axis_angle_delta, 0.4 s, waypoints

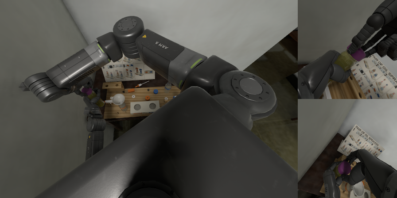R 449 70 1001, 1 1 -100, 81 -59 1, 39, tips 15 19 124, 24 74 126, 6 72 125, -10 40 61, -21 40 54. L 481 36 919, 62 -77 -15, -78 -62 1, 0, tips 15 -39 121, 22 -52 123, 5 -46 121, -12 -47 120, -27 -63 109. Base. Head -36 64. Camera 42 -34 1452, 35 -26 -90, -59 -81 0

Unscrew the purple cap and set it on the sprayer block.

right position: -0.1 -0.1 0.0; rotation: -0.01 0.01 1.00 52.5; gripper: 2.5; thumb: 0.0 0.7 -0.1; index: -0.1 -0.6 -0.1; middle: 0.0 -0.2 -0.1; ring: 0.0 0.1 -0.4; little: 0.0 0.1 -0.3
left position: 0.0 -0.1 0.0; rotation: 0.99 0.13 -0.05 0.3; thumb: 0.0 -1.7 -0.6; index: -0.1 0.8 -0.3; middle: 0.0 0.1 -0.1; ring: 0.1 0.1 0.0; little: 0.1 0.1 0.0
base: 0.0 0.0 0.0
head: 0.2 -0.1
